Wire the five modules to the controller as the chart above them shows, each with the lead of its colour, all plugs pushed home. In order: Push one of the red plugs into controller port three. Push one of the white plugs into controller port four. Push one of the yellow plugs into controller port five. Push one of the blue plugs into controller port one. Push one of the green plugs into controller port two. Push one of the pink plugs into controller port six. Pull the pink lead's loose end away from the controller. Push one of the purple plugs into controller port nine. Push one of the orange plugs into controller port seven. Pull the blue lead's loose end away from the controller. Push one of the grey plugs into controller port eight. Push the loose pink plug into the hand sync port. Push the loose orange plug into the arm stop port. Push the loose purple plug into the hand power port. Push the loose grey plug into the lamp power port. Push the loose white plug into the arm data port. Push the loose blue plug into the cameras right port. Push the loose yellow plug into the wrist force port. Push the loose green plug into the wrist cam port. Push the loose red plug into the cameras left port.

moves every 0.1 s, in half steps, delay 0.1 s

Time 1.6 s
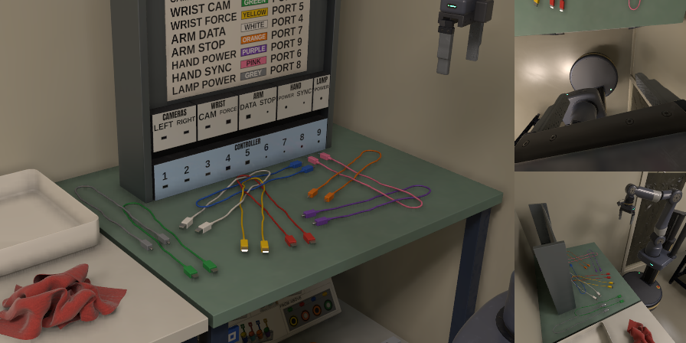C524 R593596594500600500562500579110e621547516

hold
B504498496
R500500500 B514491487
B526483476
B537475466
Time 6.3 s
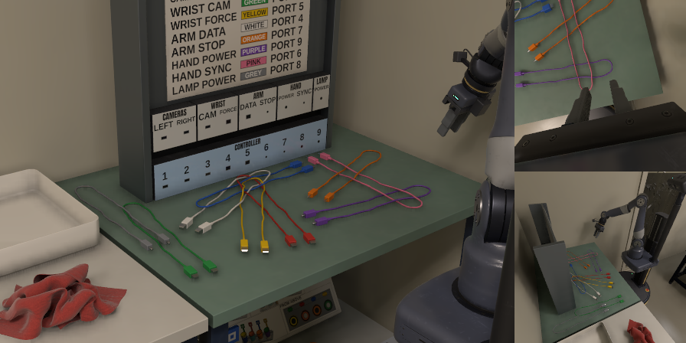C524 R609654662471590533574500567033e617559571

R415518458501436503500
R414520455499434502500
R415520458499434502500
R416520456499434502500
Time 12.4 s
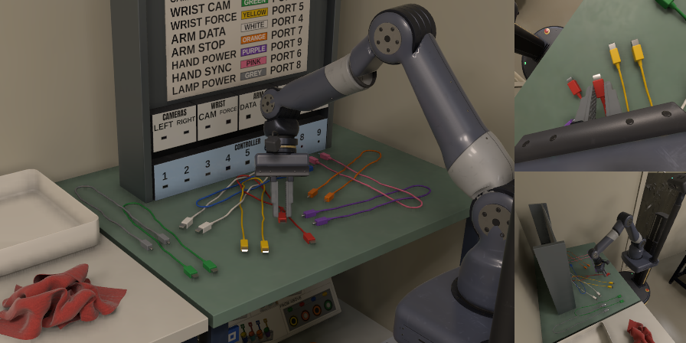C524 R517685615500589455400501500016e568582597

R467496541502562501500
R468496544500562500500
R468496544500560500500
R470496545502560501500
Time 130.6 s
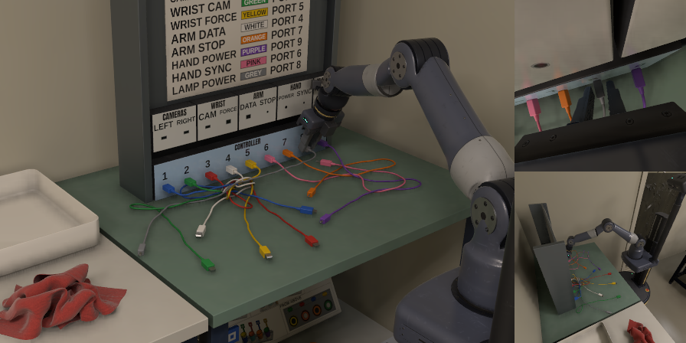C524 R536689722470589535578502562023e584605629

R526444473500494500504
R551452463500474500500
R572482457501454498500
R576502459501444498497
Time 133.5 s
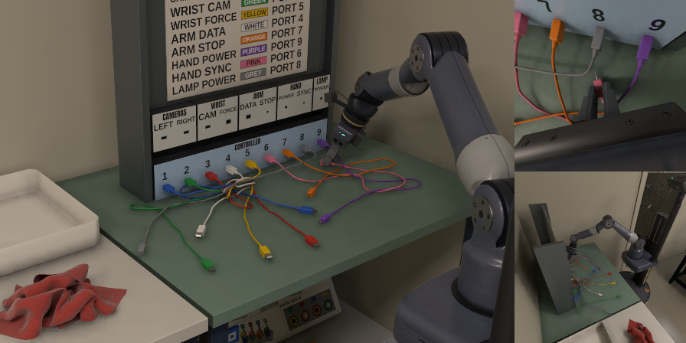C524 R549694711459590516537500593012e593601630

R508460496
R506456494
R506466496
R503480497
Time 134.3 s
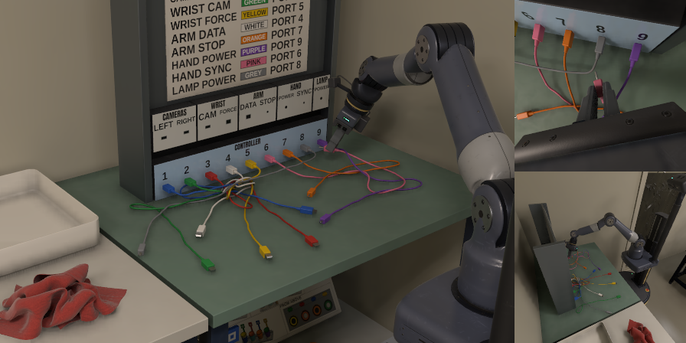C524 R550685711459590516537500593012e595596627

R484406499500538500500
R480386495501544498500
R479398499498544499500
R469428517498544499500
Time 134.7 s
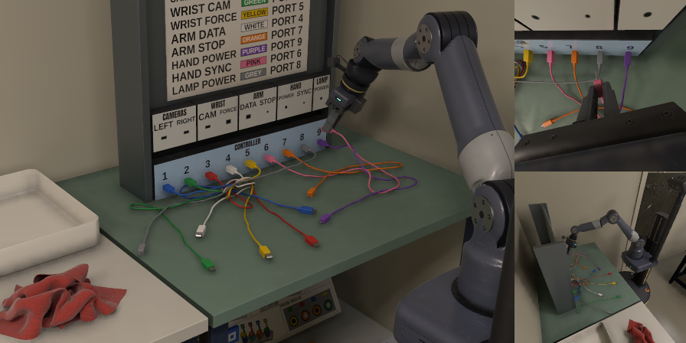C524 R548669711464590525557500582012e594588620

R462464536498542499500
R470488532500528500500
R483496519
hold
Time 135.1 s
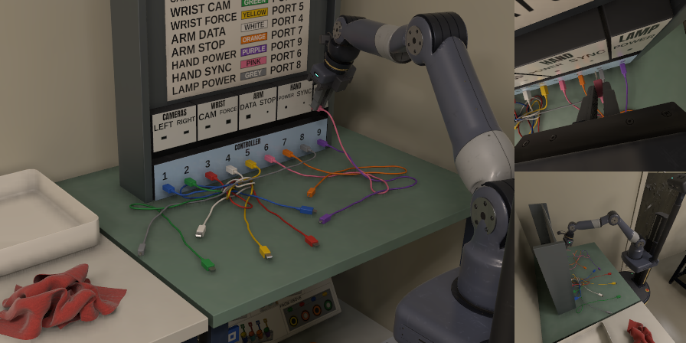C524 R540659716473591533578501562012e588590620

hold
R501496498
hold
R500498500
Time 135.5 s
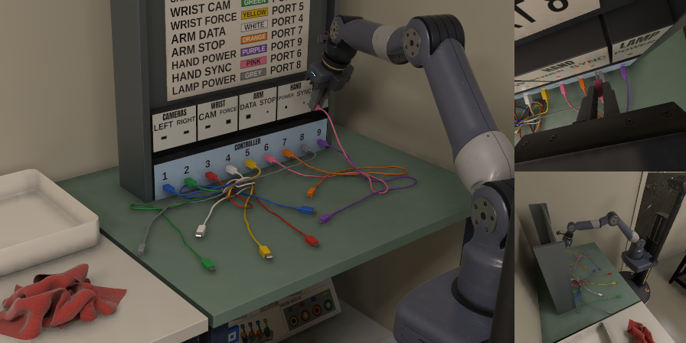C524 R540659717473590533578500562012e588591621

R497498503
R492496504501498503500
R491496507
R493498508
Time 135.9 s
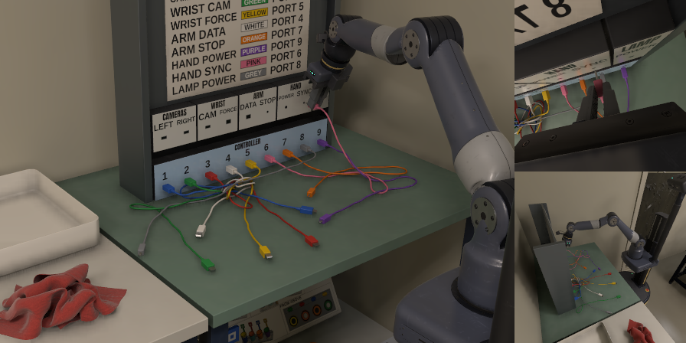C524 R539658718472590533578501562012e587592621

R492500510
R492498510
R492496510
R490498511
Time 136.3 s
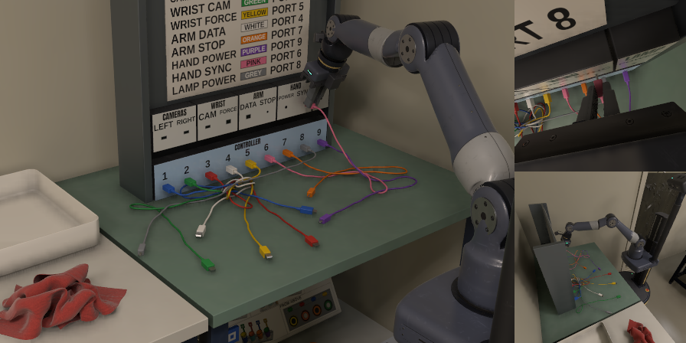C524 R537659720472590533578501563012e586595623

R489498513
R488498515
R490498511
R493498508
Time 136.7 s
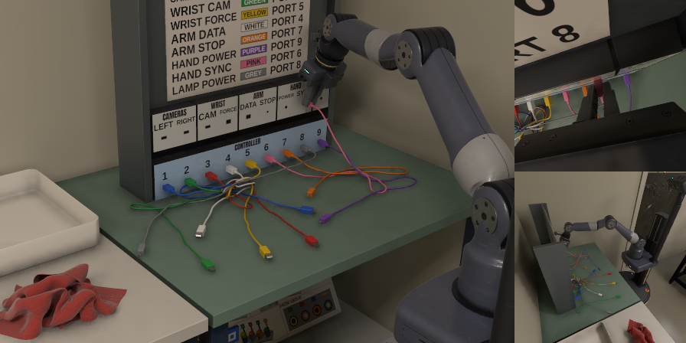C524 R536659721473591532578501563012e585599625

R497498503
R503498497
hold
hold
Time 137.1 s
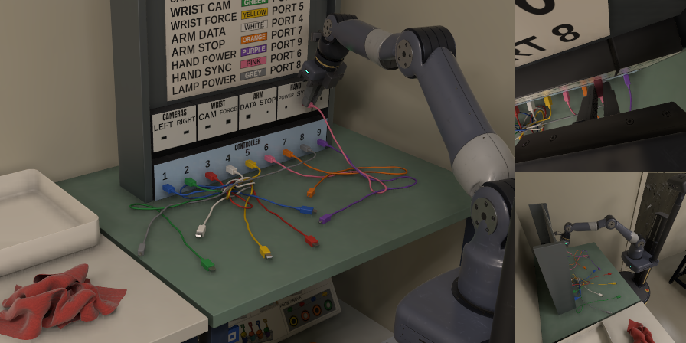C524 R536659721472590533578501563012e585597624

hold
R501498498500500500514
R500498500500500500511
hold
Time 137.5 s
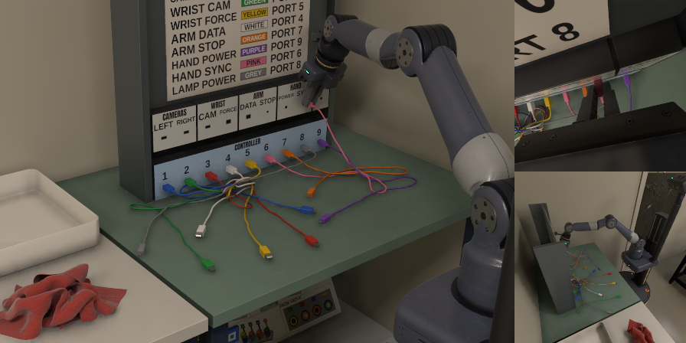C524 R536659721472590533578501563016e585597624

hold
hold
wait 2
R511468487
R518446472500494500504
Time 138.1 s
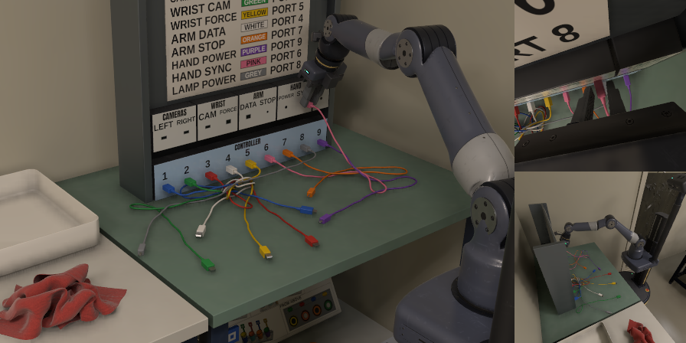C524 R536659721472590533578501563023e585597625

R513464458500472500500
R502502450500450500497
R499522449500442500500
R499526447499440502500
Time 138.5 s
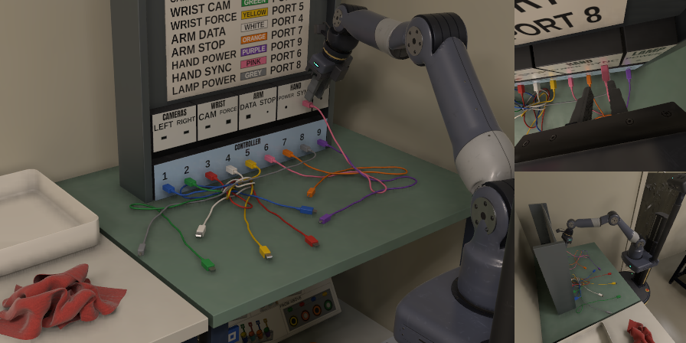C524 R538653714466590527564501577024e589590620

R499528447499438502500
R497530446499438502500
R499530449501438503500
R501530449501440503500
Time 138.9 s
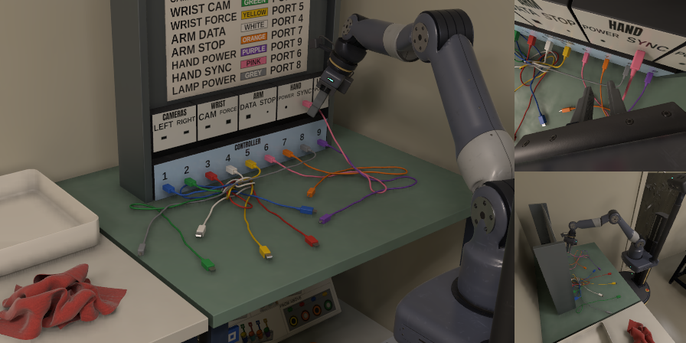C524 R537659702456590510524501597024e591588619

R501532449500440500500
R501534448500438500500
R502532452499438502500
R504534453499440502500
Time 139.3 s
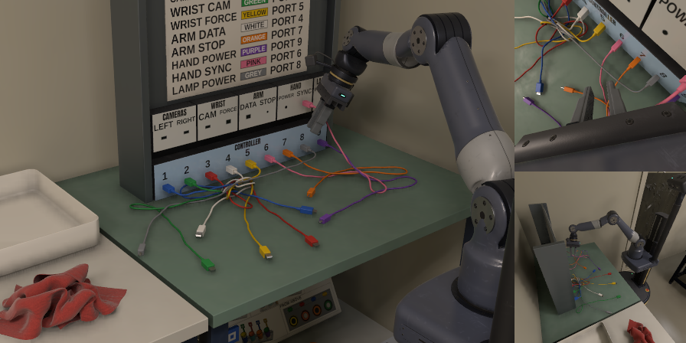C524 R537667692456589490478500597024e591591621

R504534453499440502500
R506536453498440499500
R505534455498440499500
R505536455499440502500
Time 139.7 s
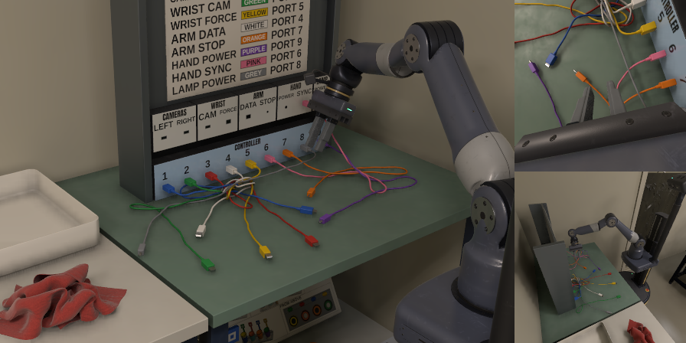C524 R538674682464589470437500578024e588596624

R506536460499440502500
R504538463498444499500
R501532473498458499500
R501522484499476502500
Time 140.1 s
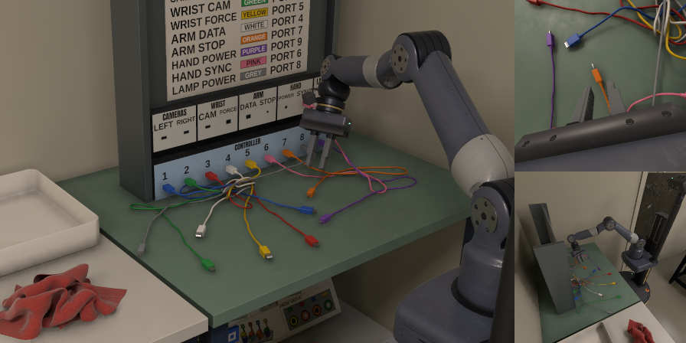C524 R538683673480588457410500543024e583601626

R501510492500490500500
hold
hold
hold
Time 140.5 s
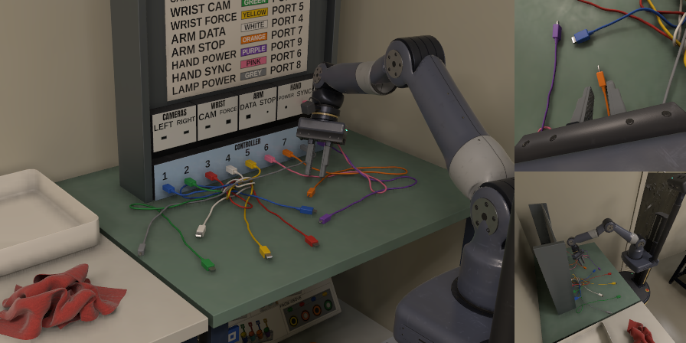C524 R538686671485588455405500532024e581603627

R498512493502502501500
R494526487502504501500
R491532484
R493530483
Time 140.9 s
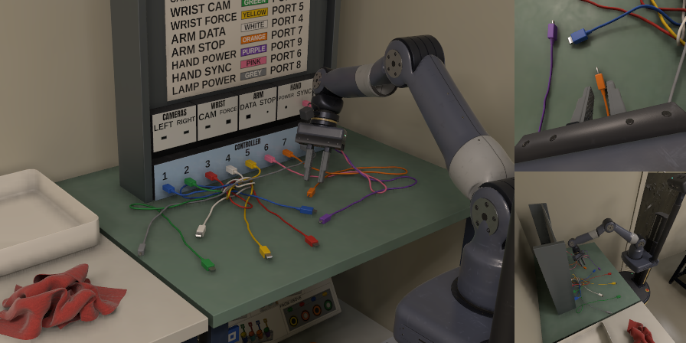C524 R537690669484588455406500534024e581603626

R496524486
R499516491
R500508494
hold
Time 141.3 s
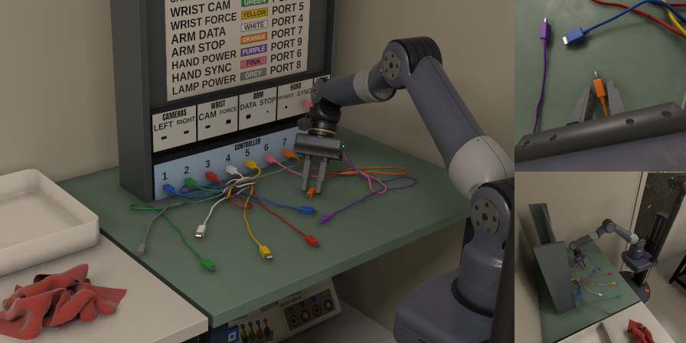C524 R536695667484588455406500534024e579604626

hold
R500498500500500500476
hold
hold
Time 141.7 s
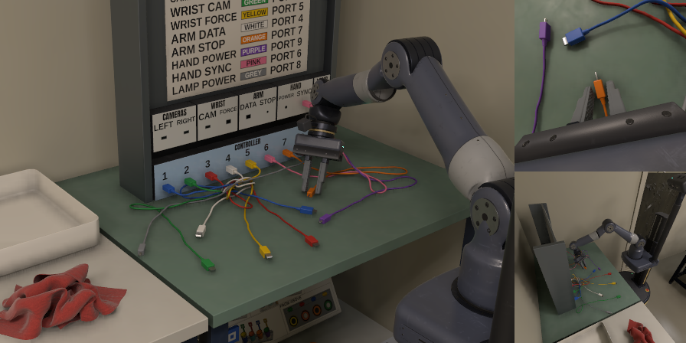C524 R536695667484588455406500534019e579604626

hold
hold
R503494499
R502486501
R503470503
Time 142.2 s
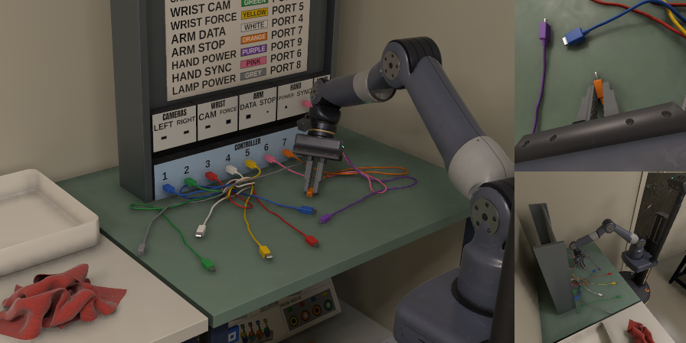C524 R536695667484588455406500534012e579604626

R504458506
R504458506
R502466505
R501480503
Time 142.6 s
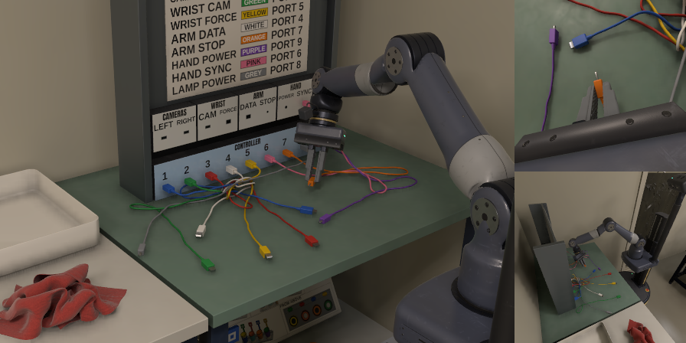C524 R537687668484588456406500534012e580601625

hold
hold
hold
R490486509500526500500
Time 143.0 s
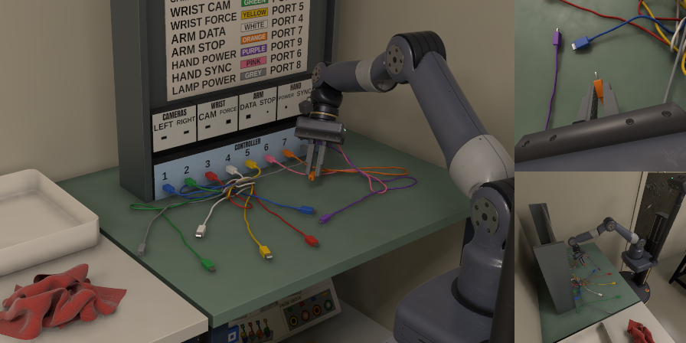C524 R537685669484588455406500534012e581601625

R481472519500552500500
R479466523502562501500
R479466524502564501500
R481466525500562500500
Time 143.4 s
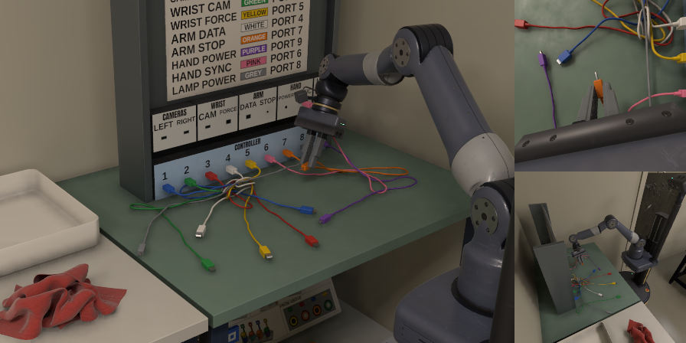C524 R533680673469588465425500566012e583597623

R481466525500562500500
R481466525502562501500
R481466525503562499500
R481466525501562498500
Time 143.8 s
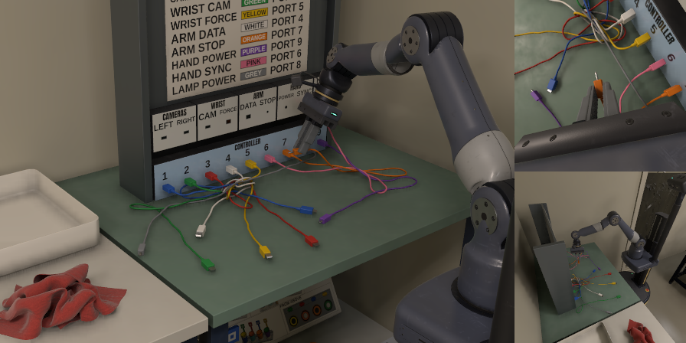C524 R528673679457588483463500593012e586589618

R483466526500562500500
R484464528500564500500
R486466527501564498500
R485466526501564498500
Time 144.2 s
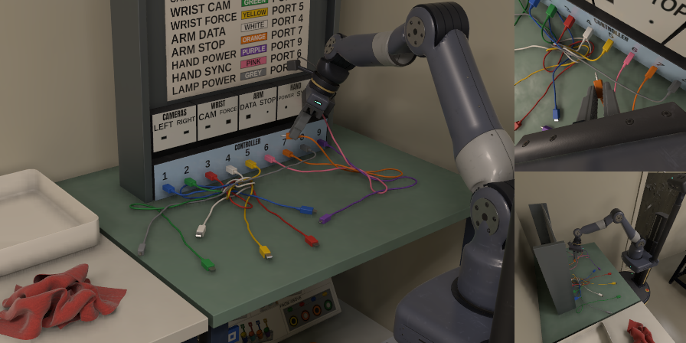C524 R524666685454589504510501600012e587584613

R485464526500564500500
R486470527500564500500
R486476529502562501500
R482488534502560501500
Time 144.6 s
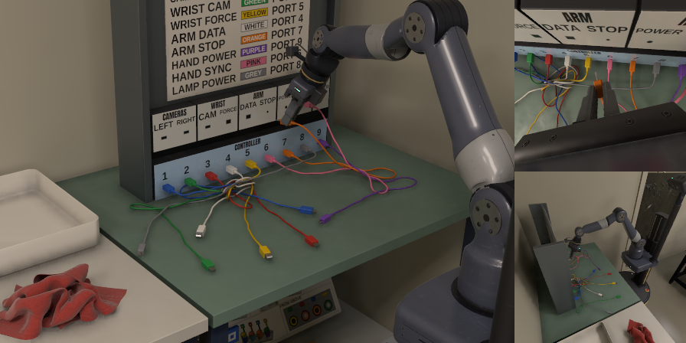C524 R521659691462589524555501584012e585581608

R479498535500554500500
R482502528500534500500
R490500516
R498498506
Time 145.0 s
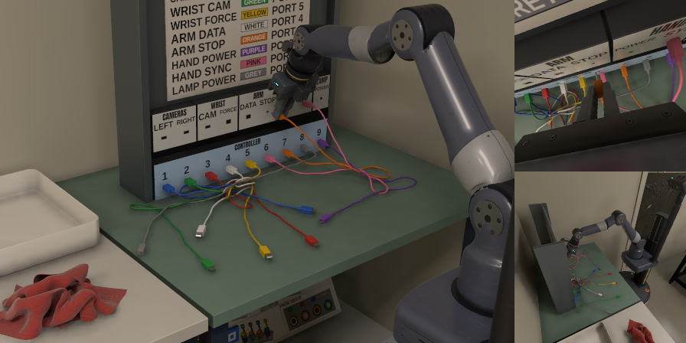C524 R517659697472589535578500563012e579584609

hold
hold
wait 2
R497498501499502502500
R494498506
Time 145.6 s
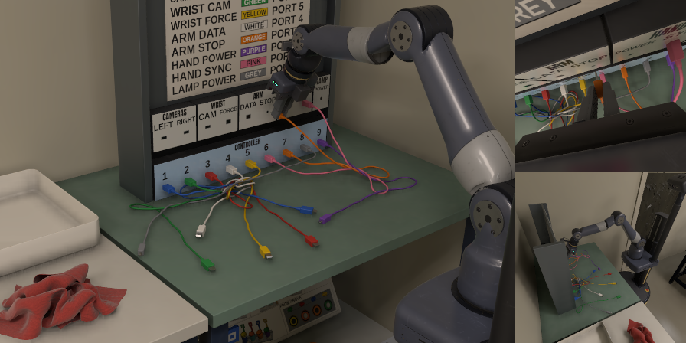C524 R516659698471589535578500562012e579585609

R493498508
R493498508
R493500508
R492498510
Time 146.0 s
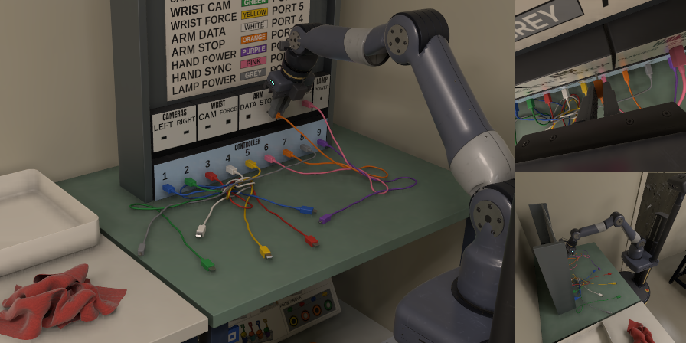C524 R514659700471589535578501562012e577587611

R492496510
R490498511
R489498513
R489498513
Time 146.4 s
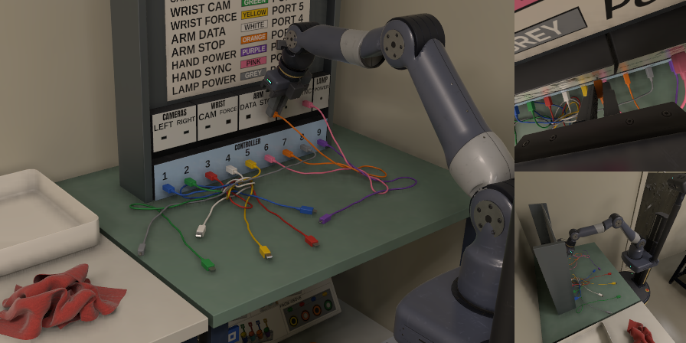C524 R513659702472590534579501562012e576590613

R492498512
hold
R499498502
R504498495
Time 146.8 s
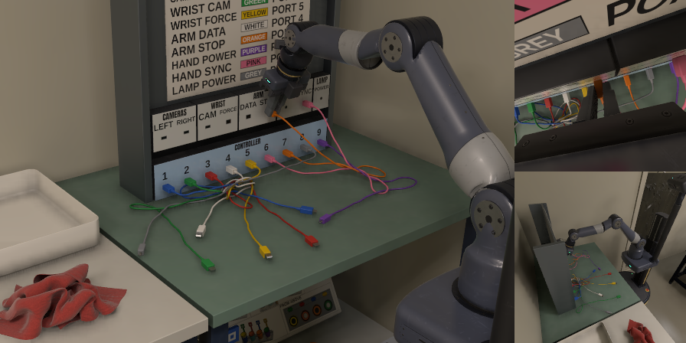C524 R512659703472590534578501562012e575591614

hold
R504498495
hold
hold
R503498497498500499514
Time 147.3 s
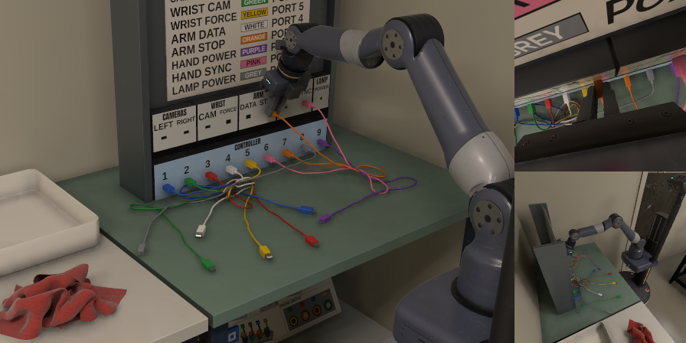C524 R512659703471589535579501562012e576590613

R503498497498500499511
hold
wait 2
R500498500
hold
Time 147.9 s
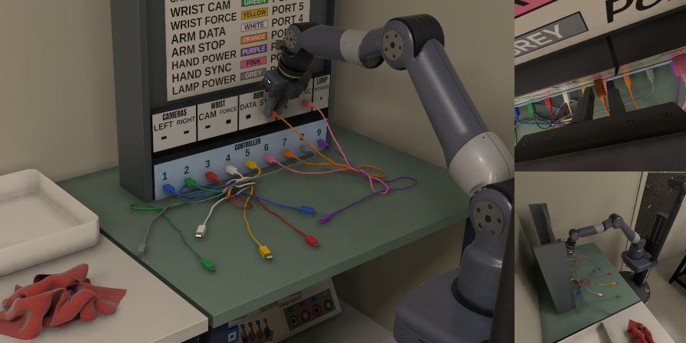C524 R513659702471589535579501562023e576590613

hold
hold
R514468484500498500500
R527444465500492500504
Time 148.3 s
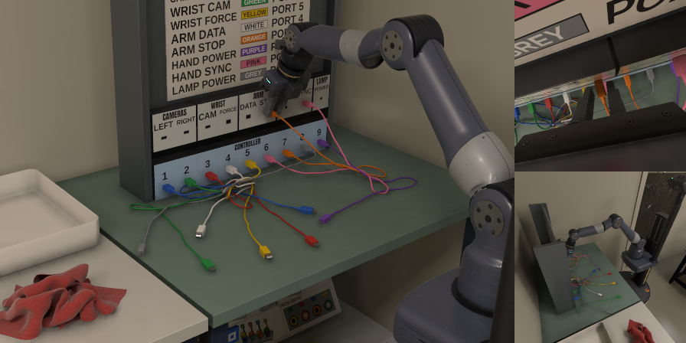C524 R513659702471589534578501562023e576590613

R535466442502470501500
R536512428500446500500
R540532421500434500497
R540534421500434500500
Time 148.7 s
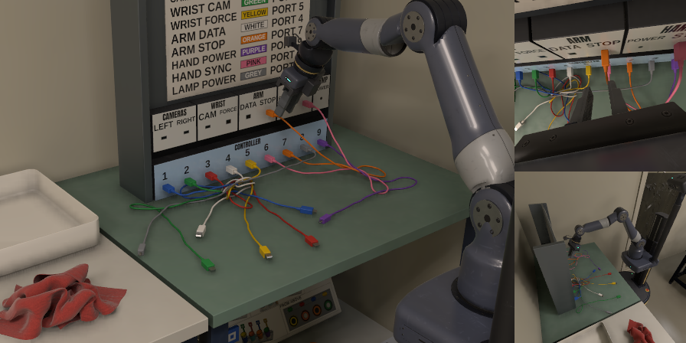C524 R520655689463589526558501581027e583580606

R541536417500434500500
R541536417500434500500
R543538418499432502500
R542540421499434502500
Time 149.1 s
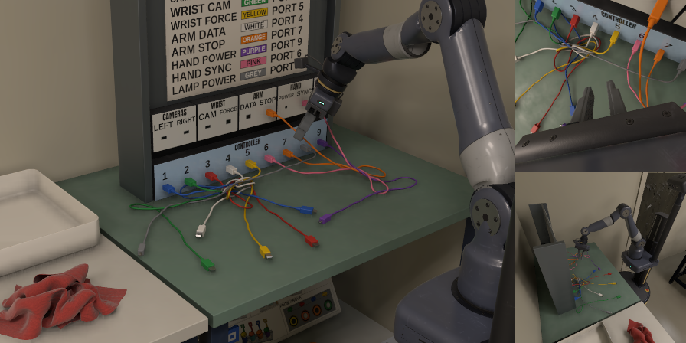C524 R529663671454589506512500599024e590574601

R542542421500434500500
R543544420498432499500
R545544420498432499500
R545544425500434500500
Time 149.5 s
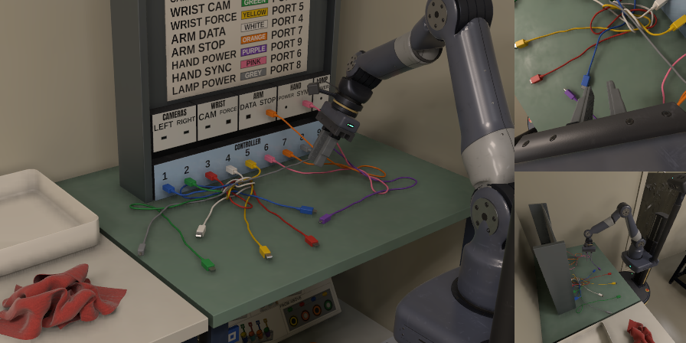C524 R538672654457588483463500593024e593573601

R543546426500434500500
R534548431497436501500
R519544452498452499500
R502534475500472500500
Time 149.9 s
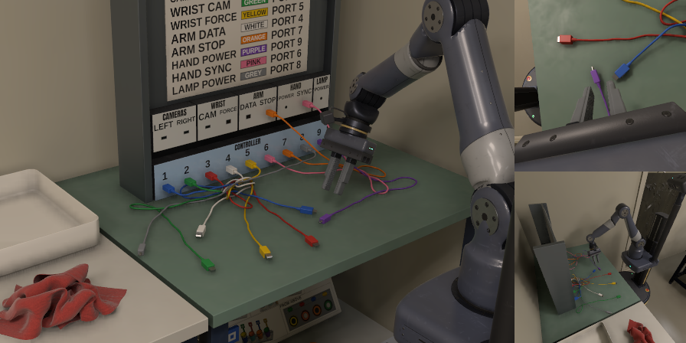C524 R546683639469588464425500566024e592575603

R498518487500486500500
hold
hold
R500500500
hold
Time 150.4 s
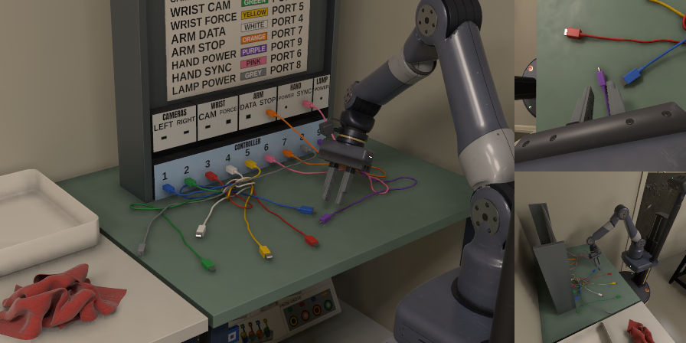C524 R545686637472588461419500559024e590577605

R495510496505504498500
R490520492508506496500
R489528488
R491530489501502498500
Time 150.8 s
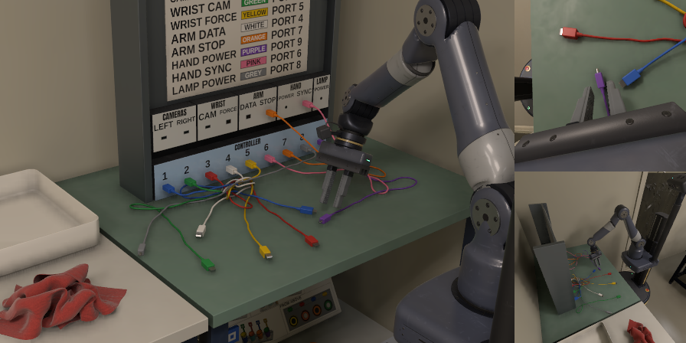C524 R544689636473589465421500561024e588577604

R495526490
R496516492
R498508495
hold
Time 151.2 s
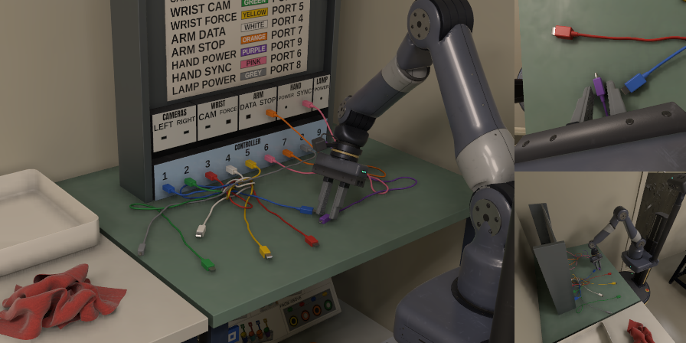C524 R542694634473590465421500561024e586579606

hold
R503498499500500500476
hold
hold
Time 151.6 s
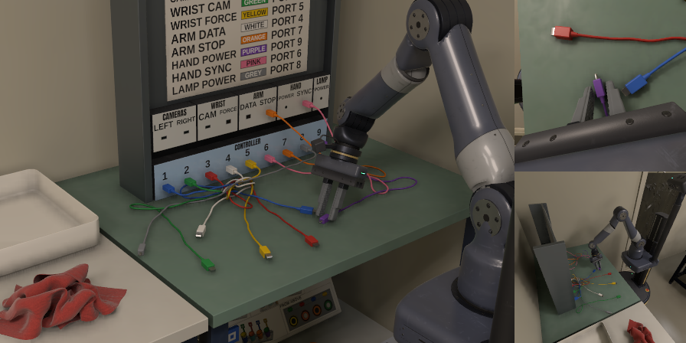C524 R542695634473590465421500561018e586579606

hold
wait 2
R502496501
R502490501
R504480501
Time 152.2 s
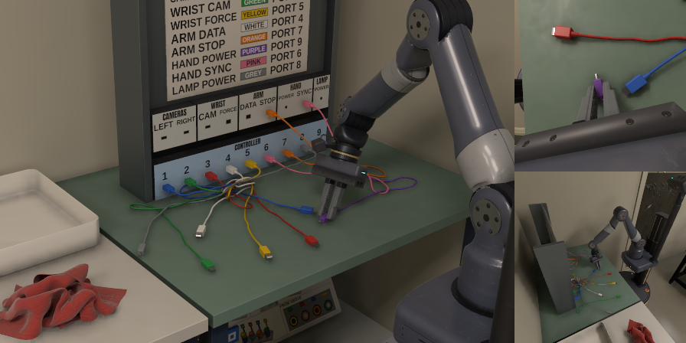C524 R542694634473590465421500561012e586579606

R505466504
R504458506
R505460504
R504474501
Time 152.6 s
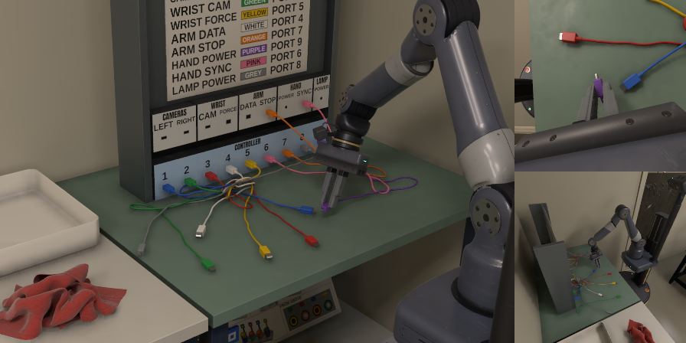C524 R543687635473590465421500561012e588576603

R502488501
R502496501
hold
hold
R494476536500526500500
